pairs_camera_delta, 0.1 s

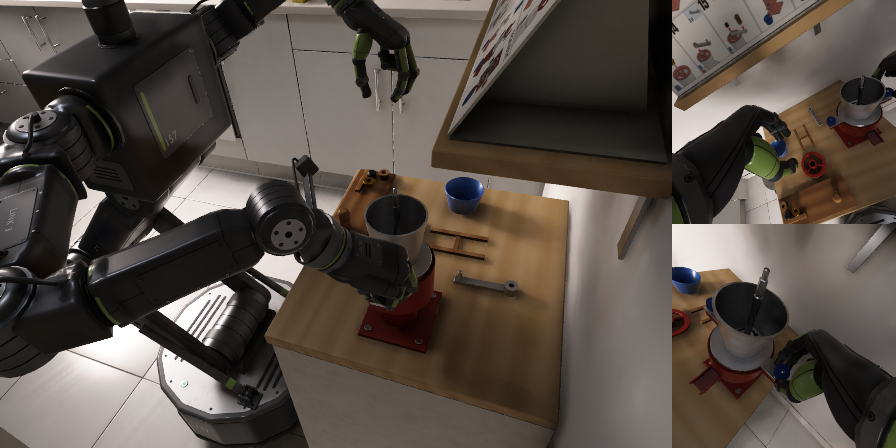R 64 93 653, 10 60 80, 99 -5 -9, 15, tips 10 30 124, 25 59 125, 4 61 125, -10 40 61, -21 40 55. L 76 -220 762, 3 83 55, -93 -18 32, 35, tips 15 -21 124, 24 -72 125, 6 -72 125, -10 -40 66, -21 -39 59. Base. Camera 686, -10 -73 -68

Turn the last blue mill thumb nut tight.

R: position x=+1 y=+0 z=-1 rotation rx=+0.6 ry=+6.8 rz=+5.9 grip=-15 thumb thumb_x=+10 thumb_y=+36 thumb_z=-16 index index_x=-4 index_y=-16 index_z=-6 middle middle_x=+1 middle_y=-17 middle_z=-8 ring ring_x=+0 ring_y=+0 ring_z=-2 little little_x=+0 little_y=+0 little_z=-1 | L: position x=+0 y=+0 z=+0 thumb thumb_x=+0 thumb_y=+0 thumb_z=+0 index index_x=+0 index_y=+0 index_z=+0 middle middle_x=+0 middle_y=+0 middle_z=+0 ring ring_x=+0 ring_y=+0 ring_z=+0 little little_x=+0 little_y=+0 little_z=+0 | base forward=+0 left=+0 turn_left=+0.0
